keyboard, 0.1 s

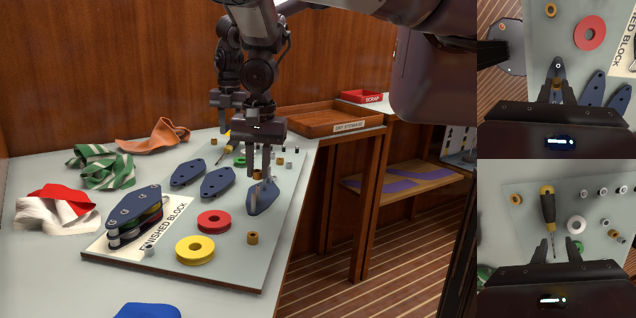R -24 318 1031, 1 100 -1, 96 -1 -28, 36. L 42 312 710, 0 100 -1, -96 0 28, 21. Base. Camera 416, 0 37 93, 100 0 0

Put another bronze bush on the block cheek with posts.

R> a11 w20 L> w3 x11
